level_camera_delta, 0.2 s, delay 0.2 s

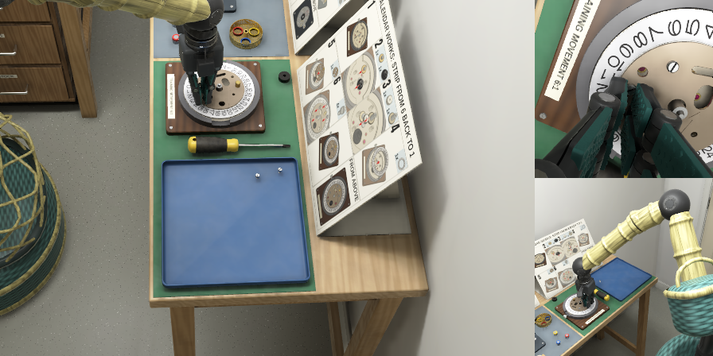R -49 1340 1041, 0 100 -8, 96 2 26, 8. Camera 1396, 6 85 53, 100 -7 0

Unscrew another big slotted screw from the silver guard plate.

R507501505502443499510
